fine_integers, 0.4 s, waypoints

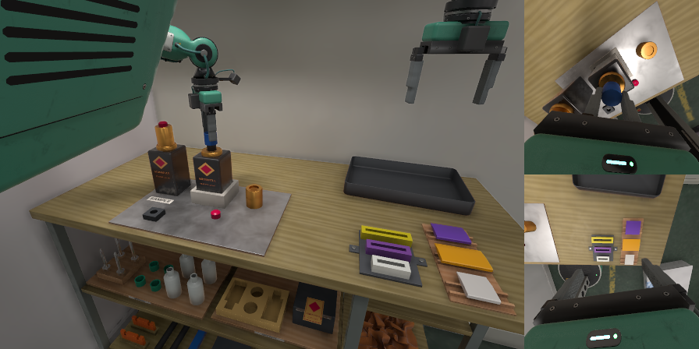R 462 -518 1141, 0 0 -100, 0 -100 0, 110. L 618 -9 1009, -1 0 -100, -82 -57 0, 35. Base. Camera -83 -240 1223, 90 11 -42, 12 -99 -1
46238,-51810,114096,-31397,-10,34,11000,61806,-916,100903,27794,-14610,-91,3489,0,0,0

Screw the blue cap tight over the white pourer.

46235,-51823,114090,-31402,-20,23,11000,61786,-909,100898,27861,-14478,-101,4989,-3,12,-1
